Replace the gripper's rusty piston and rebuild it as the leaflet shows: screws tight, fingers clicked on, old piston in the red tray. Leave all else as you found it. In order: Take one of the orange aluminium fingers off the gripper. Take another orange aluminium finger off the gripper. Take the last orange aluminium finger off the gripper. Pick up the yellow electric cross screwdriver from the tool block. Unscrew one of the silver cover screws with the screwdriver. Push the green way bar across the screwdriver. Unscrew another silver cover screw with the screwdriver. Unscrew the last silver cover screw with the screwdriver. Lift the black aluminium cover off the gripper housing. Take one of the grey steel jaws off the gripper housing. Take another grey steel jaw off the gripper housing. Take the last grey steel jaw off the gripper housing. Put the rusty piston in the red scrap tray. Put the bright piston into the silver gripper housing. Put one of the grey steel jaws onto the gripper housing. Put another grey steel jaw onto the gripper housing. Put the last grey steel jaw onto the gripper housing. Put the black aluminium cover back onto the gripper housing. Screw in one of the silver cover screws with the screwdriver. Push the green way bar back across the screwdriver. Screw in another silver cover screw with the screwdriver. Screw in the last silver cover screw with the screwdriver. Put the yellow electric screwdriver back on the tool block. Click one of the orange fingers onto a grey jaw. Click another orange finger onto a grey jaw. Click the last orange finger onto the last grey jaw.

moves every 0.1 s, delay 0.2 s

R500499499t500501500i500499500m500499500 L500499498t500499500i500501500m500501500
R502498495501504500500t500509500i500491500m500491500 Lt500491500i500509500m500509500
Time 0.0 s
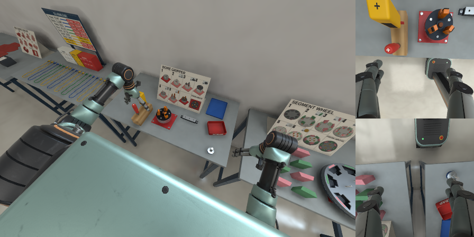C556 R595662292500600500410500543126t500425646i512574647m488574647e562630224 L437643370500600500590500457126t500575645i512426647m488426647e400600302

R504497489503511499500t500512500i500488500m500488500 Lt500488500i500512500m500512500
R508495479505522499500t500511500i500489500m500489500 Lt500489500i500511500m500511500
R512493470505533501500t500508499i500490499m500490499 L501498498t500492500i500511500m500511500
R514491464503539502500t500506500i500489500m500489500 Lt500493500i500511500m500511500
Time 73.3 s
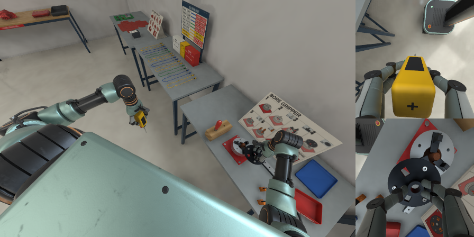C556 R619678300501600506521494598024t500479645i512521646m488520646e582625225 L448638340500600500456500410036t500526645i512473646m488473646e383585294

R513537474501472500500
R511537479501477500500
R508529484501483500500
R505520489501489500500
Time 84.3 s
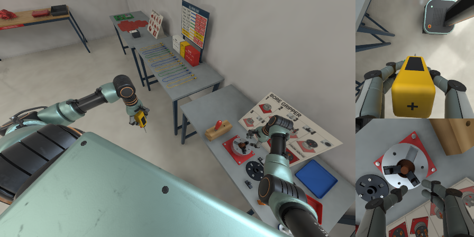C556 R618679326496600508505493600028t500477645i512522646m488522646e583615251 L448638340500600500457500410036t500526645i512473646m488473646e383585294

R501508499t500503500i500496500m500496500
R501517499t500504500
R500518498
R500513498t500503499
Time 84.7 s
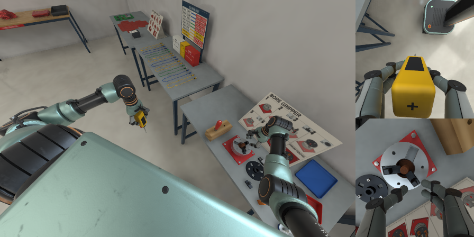C556 R618682326496600508505492600023t500479645i512519646m488519646e583614252 L448638340500600500456500410036t500526645i512473646m488473646e383585294

R500506498t500501500
R500502498t500504499i500497499m500497499
Rt500508497i500493498m500493498
Rt500498500i500501500m500501500
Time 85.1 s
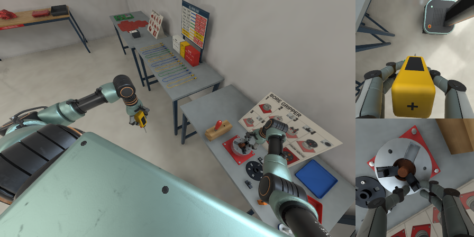C556 R618686326496600508505492600018t500482645i512518646m488517646e583614252 L448638340500600500457500410036t500526645i512473646m488473646e383585294

Rt500500502i500499501m500499501
Rt500500502i500498501m500498501
Ri500497501
Rt500504500i500496500m500496500
Rt500504500i500495500m500496500
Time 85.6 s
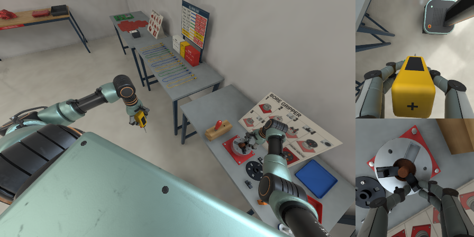C556 R618686326496600508505492600013t500485645i512514646m488514646e583614252 L448638340500600500457500410036t500526645i512473646m488473646e383585294

Rt500504500i500495500m500496500
Rt500499500i500500499m500496500
Rt500499500i500501499m500496500
Rm500496500
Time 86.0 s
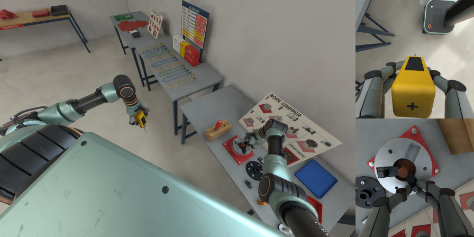C556 R618686326496600508505492600006t500488646i512511647m488510646e583614252 L448638340500600500457500410036t500526645i512473646m488473646e383585294

Rt500503499i500497499m500499499
Rt500508497i500493498m500496498
Rt500513494i500490496m500493496
Rt500513494i500489496m500493496
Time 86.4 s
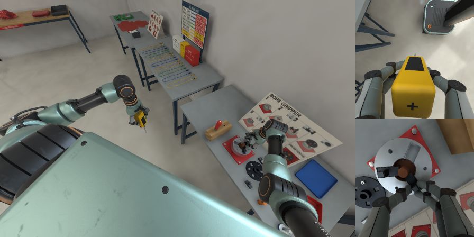C556 R618687326496600508505492600003t500488645i512512646m488506645e583614252 L448638340500600500457500410036t500526645i512473646m488473646e383585294

Rt500511495i500488496
R501498499m500497499
R501496499i500487495
R501494499
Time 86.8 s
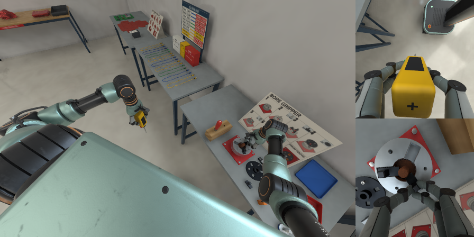C556 R618686326496600508505492600000t500491644i512512647m488501643e583614252 L448638340500600500457500410036t500526645i512473646m488473646e383585294

R500490498
R501485498
R502479499
R503476500
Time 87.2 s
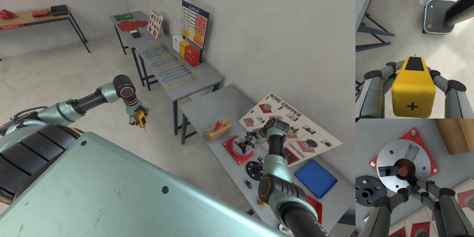C556 R618683326496600508505492600000t500491644i512512647m488500643e583614251 L448638340500600500457500410036t500526645i512473646m488473646e383585294

R501480496500502500500
R497487490500505500500
R492491478500511500500
R488492467500518500500
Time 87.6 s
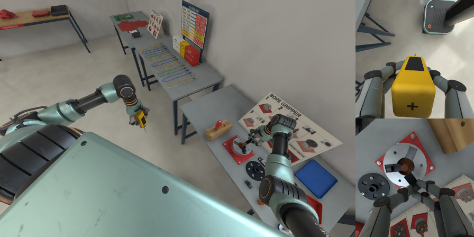C556 R618675324496600508508492599000t500491644i512512647m488500643e582616249 L448638340500600500457500410036t500526645i512473646m488473646e383585294

R484497458499523500500
R482503453499525500500
R483511454500525500500t500509496i500486494
R484519457500524501500
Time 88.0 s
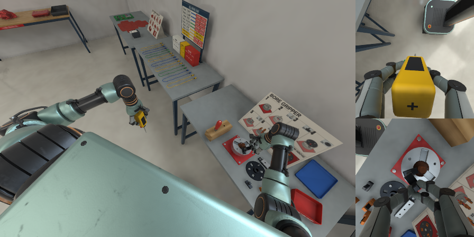C556 R611674308500600508539493592000t500491644i512512647m488500643e576625232 L448638340500600500457500410036t500526645i512473646m488473646e383585294

R484528459500523501500
R486533463500521500500
R488533468500518500500
R489532472500515500500
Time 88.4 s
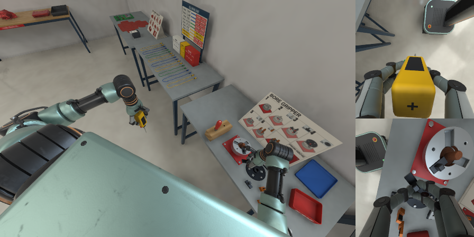C556 R605685291502600508568492573000t500491644i512512647m488500643e569630214 L448638340500600500456500410036t500526645i512473646m488473646e383585294

R493525481501510500500
R496518489501505500500
R499514495500502500500
R500512498
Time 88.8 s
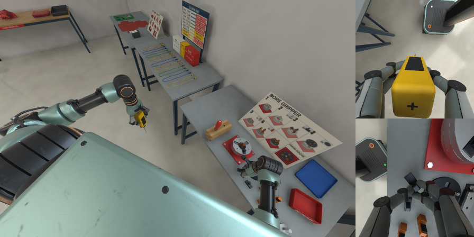C556 R601697283504600508579492561000t500491644i512512647m488500643e565631206 L448638340500600500456500410036t500526645i512473646m488473646e384585294

R500507499
hold
hold
R500499498t500507497i500489495
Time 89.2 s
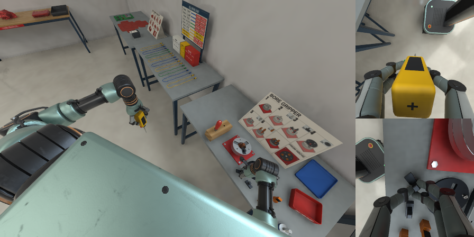C556 R601700282504600508579492561000t500491644i512512647m488500643e565631207 L448638340500600500457500410036t500526645i512473646m488473646e383585294

R501500499t500502500i500496499m500499500
R501500499t500499500i500501500m500501500
R501497499t500498500i500502500m500502500
R500489499t500497499i500503500m500504500
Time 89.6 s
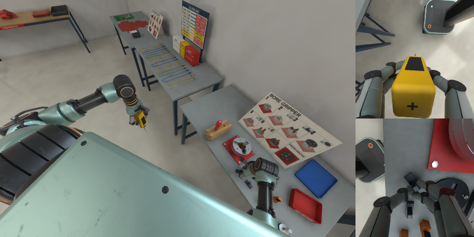C556 R601700283504600508579492561000t500489645i512512647m488500643e565631207 L448638340500600500456500410036t500526645i512473646m488473646e384585294

R500481499500501500500t500496499i500504499m500505500
R501480502500505500500t500489500i500509500m500516502
R502482508500511501500t500491501i500507500m500516503
R504478520500524501500m500514503
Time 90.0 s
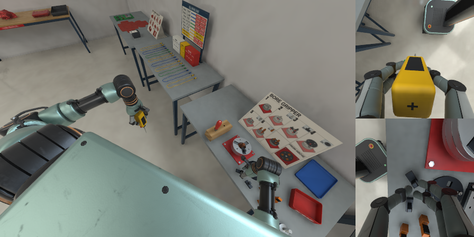C556 R601694283504600508581492558011t500484644i512517646m488507644e565631207 L448638340500600500457500410036t500526645i512473646m488473646e384585294

R506472530500536501500m500508502
R507471537499544500500
R508474539499548500500
R507481538500547500500t500499500
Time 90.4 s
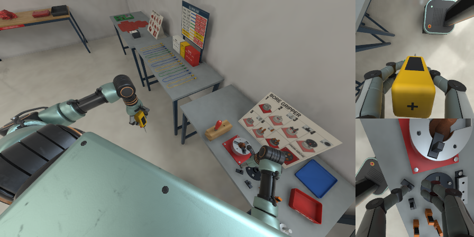C556 R604683295506600505599493513026t500478645i512522647m488521647e566630221 L448638340500600500457500410036t500526645i512473646m488473646e384585294

R507489533501542499500m500501500
R505496525501532499500
R503501514501519499500
R502501505501509499500
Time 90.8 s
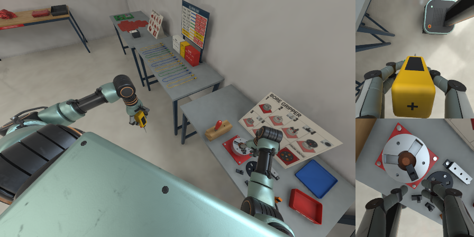C556 R606678310508600500588493454028t500477645i512522647m488521647e568626237 L448638340500600500457500410036t500526645i512473646m488473646e383585294

R501499500500503500500
hold
hold
R500509498t500503500i500496500m500496500
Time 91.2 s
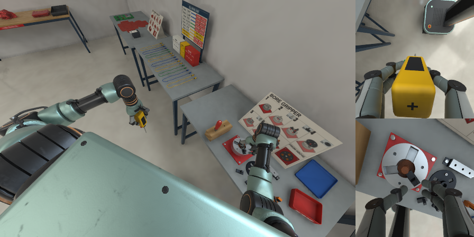C556 R607679312509600499584492446028t500477645i512522647m488522647e568625240 L448638340500600500456500410036t500526645i512473646m488473646e383585294

R500517498t500504500
R501518498t500502500i500499500m500499500
R501513498501500500500t500503499i500497499m500497499
R500507498t500501500i500499500m500499500
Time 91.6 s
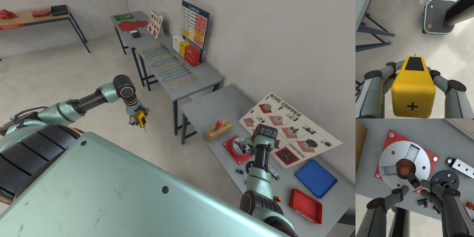C556 R607684312509600499584492446022t500480645i512519647m488519647e568625240 L448638340500600500457500410036t500526645i512473646m488473646e383585294

R500502498t500504499i500496499m500496499
Rt500508497i500493498m500493498
Rt500512496i500490497m500490497
Rt500497502i500502501m500502501
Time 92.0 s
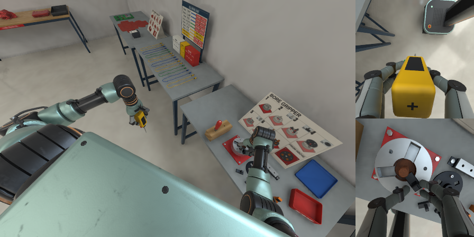C556 R607686311509600500584492446014t500484644i512515646m488515646e568625239 L448638340500600500457500410036t500526645i512473646m488473646e383585294

Ri500505502
R501499499t500492503i500506502
Rt500497501i500503501
R501499499i500501500
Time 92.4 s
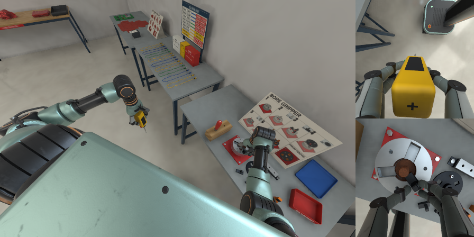C556 R607686312509600500584492446017t500482645i512517647m488516646e568625239 L448638340500600500457500410036t500526645i512473646m488473646e383585294

Rm500501500
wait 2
Rt500506500i500495500m500495500
hold
Rt500506500i500495500m500495500
Rt500506500i500495500m500495500
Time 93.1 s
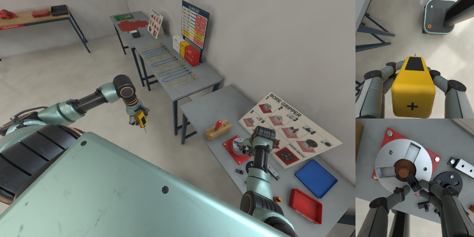C556 R607686312509600500584492446012t500485646i512515647m488514647e568625239 L448638340500600500457500410036t500526645i512473646m488473646e383585294

Rt500506500i500495500m500495500
Rt500500499i500499500m500495500
Rt500499499m500495500
Rt500503499i500497499m500499500
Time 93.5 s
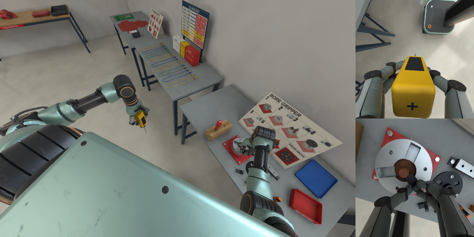C556 R607686312509600500584492446005t500488646i512512648m488509647e568625239 L448638340500600500457500410036t500526645i512473646m488473646e383585294

Rt500510497i500493497m500497498
Rt500514495i500489496m500494497
Rt500516493i500487495m500492496
hold
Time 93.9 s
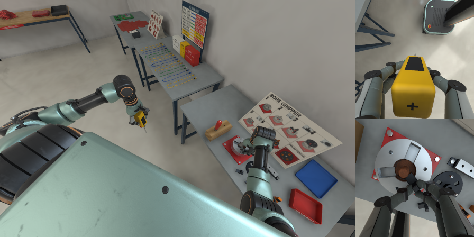C556 R607686312509600500584493446001t500490645i512512647m488505645e568625239 L448638340500600500457500410036t500526645i512473646m488473646e383585294

Rt500513494i500485494
hold
R501497498
R501496498
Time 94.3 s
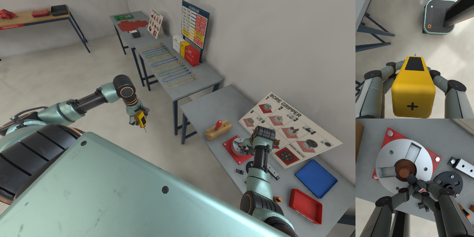C556 R607686312509600500584493446000t500492645i512512647m488501644e568625239 L449638340500600500457500410036t500526645i512473646m488473646e383585294

R501493498
R501488499
R501482498
R500476496 Li500521494m500521493
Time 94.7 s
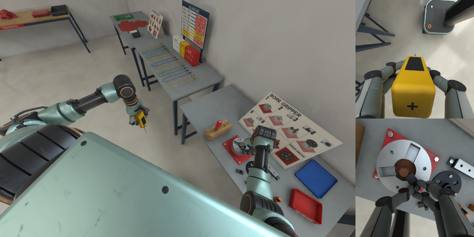C556 R607684312509600500584493446000t500492645i512513648m488501644e568625239 L448638340500600500457500410036t500526645i512473646m488473646e383585294

R501478493
R505485491
R512494485500502500500
R520501476500503500500
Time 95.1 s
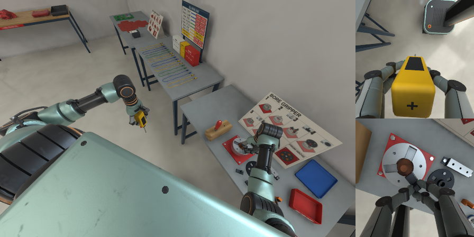C556 R608675310509600500584492446000t500492645i512513648m488501644e569625238 L448638340500600500457500410036t500526645i512473647m488473646e383585294

R528508467500504500500
R533513462500504500500
R534517459500504501500
R534519457500505501500
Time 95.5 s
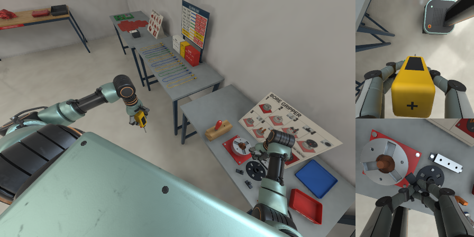C556 R619679297509600499581492442000t500492645i512513648m488501644e578627226 L449638340500600500457500410036t500526645i512473647m488473646e383585294

R534519458500505500500t500512495i500484493
R534518459500504499500
R533519461500504500500
R529521466500504500500
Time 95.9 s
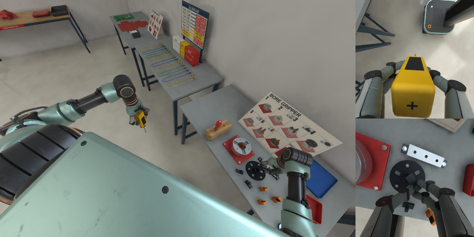C556 R633687279509600498577492436000t500492645i512513648m488501644e589624211 L448638340500600500456500410036t500526645i512473647m488473646e383585294

R522520473500503500500
R512515484501502500500
R505513492
R501512497500500499500
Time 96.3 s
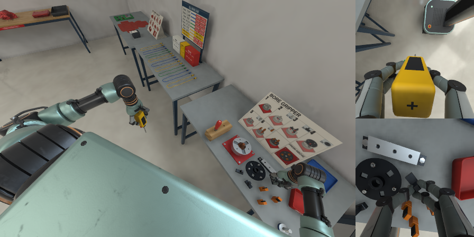C556 R643696268508600498574493433000t500492646i512513648m488501644e595621204 L448638340500600500457500410036t500526645i512473647m488473646e383585294

R499509499
R499503499
hold
hold
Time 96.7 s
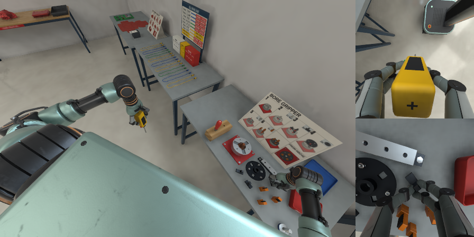C556 R643700267509600498573492433000t500492646i512513648m488501644e594621205 L448638340500600500457500410036t500526645i512473647m488473646e383585294

hold
R500500499t500506497i500491496m500499499
Rt500499500i500499500m500499500
Rt500498500i500501500m500502500
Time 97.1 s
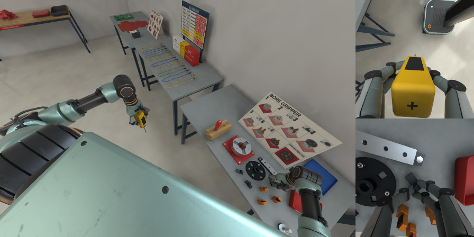C556 R643700267509600498573492433000t500492646i512513648m488501644e594621206 L448638340500600500457500410036t500526645i512473647m488473646e383585294

R500498499t500498500i500503500m500503500
R500490499t500497499i500504499m500505500
R500481499t500492499i500507499m500510501
R497481503t500484500i500513499m500519502
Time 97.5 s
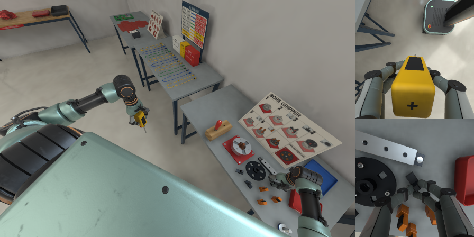C556 R643699268509600498573492433004t500489646i512516648m488504644e594621205 L448638340500600500457500410036t500526645i512473647m488473646e383585294

R493484510500499500500i500509499m500518502
R485484522500498501500i500505500m500514502
R478482534499497501500
R473482542499496500500
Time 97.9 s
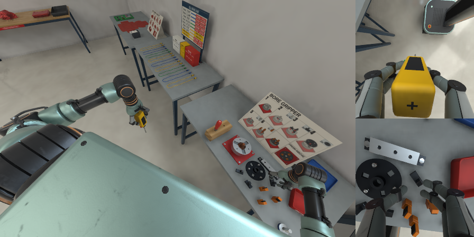C556 R640691273508600498575493434033t500474646i512526646m488522646e594622207 L448638340500600500457500410036t500526645i512473647m488473646e383585295

R470483544499495501500
R469483545499495501500m500501500
R469483546499495501500
R470484544499495500500
